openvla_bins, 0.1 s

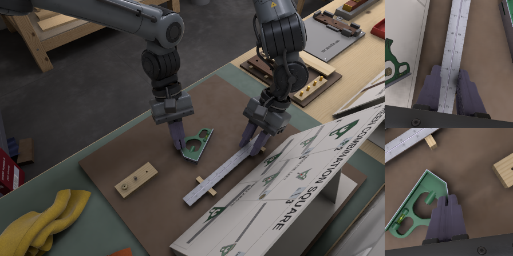R -33 37 717, 18 89 41, -93 29 -21, 2. L 147 46 718, -30 80 53, -67 -57 47, 25. Base. Camera 622, -1 -63 -78

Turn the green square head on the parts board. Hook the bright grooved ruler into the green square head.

128 128 127 128 126 125 0 128 127 126 128 128 128 0 128 128 128
